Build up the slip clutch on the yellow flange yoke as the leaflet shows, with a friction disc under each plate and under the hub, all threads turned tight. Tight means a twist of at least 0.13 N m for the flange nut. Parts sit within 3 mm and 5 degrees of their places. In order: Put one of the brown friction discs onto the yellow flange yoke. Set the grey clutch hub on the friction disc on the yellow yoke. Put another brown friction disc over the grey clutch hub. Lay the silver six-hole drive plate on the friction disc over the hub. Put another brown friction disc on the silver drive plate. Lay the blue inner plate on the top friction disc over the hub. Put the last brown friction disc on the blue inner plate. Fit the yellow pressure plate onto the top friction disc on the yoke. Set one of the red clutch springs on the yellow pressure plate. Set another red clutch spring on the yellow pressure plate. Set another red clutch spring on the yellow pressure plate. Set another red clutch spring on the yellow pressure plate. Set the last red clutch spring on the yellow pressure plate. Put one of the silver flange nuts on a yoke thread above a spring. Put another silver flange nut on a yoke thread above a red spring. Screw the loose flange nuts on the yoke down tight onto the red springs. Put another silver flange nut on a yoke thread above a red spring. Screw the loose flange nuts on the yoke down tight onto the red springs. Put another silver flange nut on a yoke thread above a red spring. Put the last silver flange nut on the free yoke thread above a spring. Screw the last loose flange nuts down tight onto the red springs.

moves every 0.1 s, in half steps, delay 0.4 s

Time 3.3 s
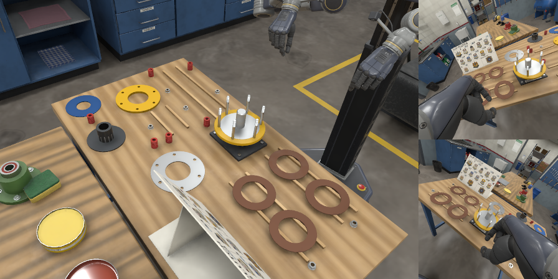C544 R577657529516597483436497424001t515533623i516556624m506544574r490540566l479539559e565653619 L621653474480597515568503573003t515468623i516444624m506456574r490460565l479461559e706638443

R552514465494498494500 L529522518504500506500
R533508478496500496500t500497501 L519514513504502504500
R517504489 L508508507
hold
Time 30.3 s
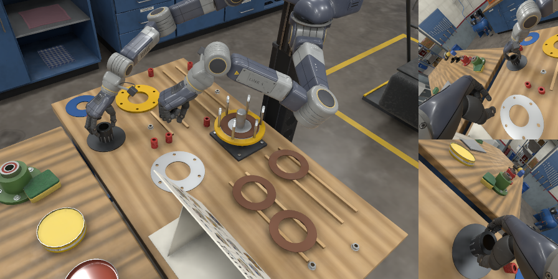C544 R414711479499600500430499429050t515513625i524579625m506578626r490540566l479539560e461653572 L481664441500600500600500508006t515468624i516439625m506456574r490460566l481466560e579644435

Rt503540487i498479496m499478493r500500497
R502498502r500500497l501501497
Rt504541486i498478495m500477493r500500497
Rr500500497l500500498
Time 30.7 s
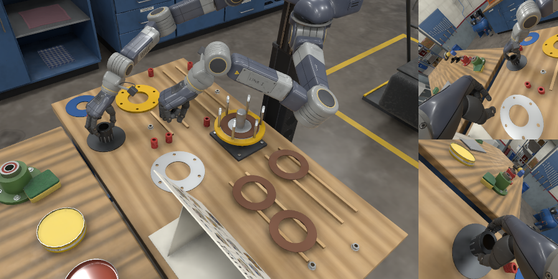C544 R414711479499600500430500429047t515516625i523578625m506578625r490540565l479539559e461653572 L482664441500600500600500508006t515468624i516439625m506456574r490460566l481466560e579644435

R502492502r500500497l500500498
R502484502
R502470502m500477492r500501497l500501498
R504454502
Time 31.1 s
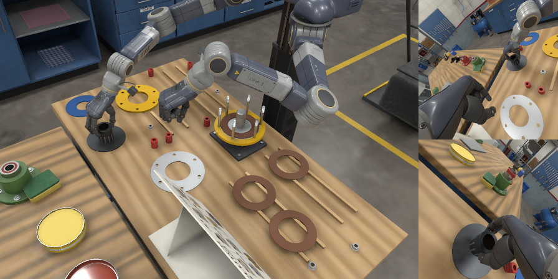C544 R414711479499600500430500429044t515517624i524577625m506577625r490540561l479540555e461653572 L482664441500600500600500508006t515468624i516439625m506456574r490460566l481466560e579644435

R510438501498498500500e490472505
R520428503498494500500r500501499l500501498
R548436505498484500500
R577450507500474500500
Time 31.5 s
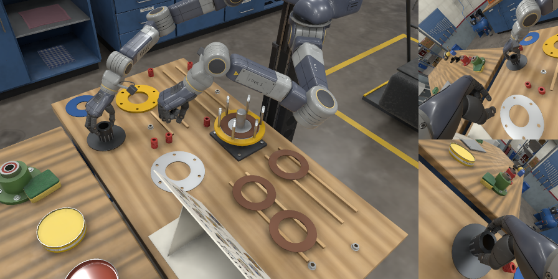C544 R414710479500600501429500429044t515517625i524577626m506576626r490540559l479540553e460652572 L481664441500600500600500508006t515468624i516439625m506456574r490460566l481466560e579644435

R593458508500470500500r499501499e492496529
R597456508500468500500e494494524
R599456508500468500500e495494516
R601456506500468500500e497496510
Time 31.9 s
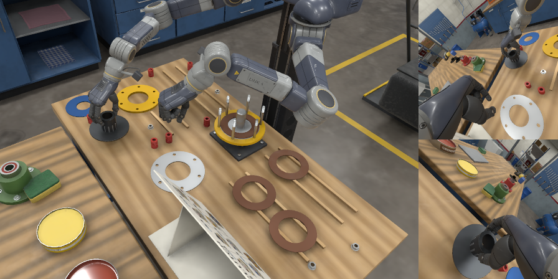C544 R420697479499600499434499425045t515517625i524577626m507576626r490542557l478541551e458648576 L481664441500600500600500508006t515468624i516439625m506456574r490460566l481466560e579644435

R599456506500466500500e496490506
R599456506500466498500e496486502
R599456508500468498500e498488496
R599458508500468500500e499490490
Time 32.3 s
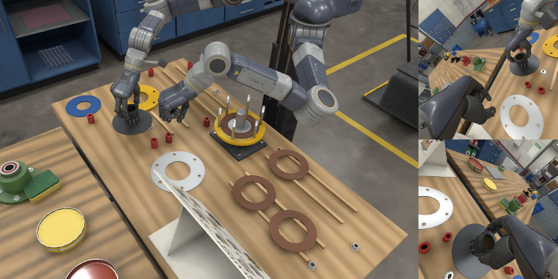C544 R440690480499600500453499412045t515517625i524577626m507576626r490542556l478542551e456648583 L481664441500600500600500508006t515468624i516439625m506456574r490460566l481466560e579644435

R599458506500468500500e499486486
R599458506500468498500e501484480
R599456506500468498500t505541486r500501500e502482474
R599458508500466500500e504484470
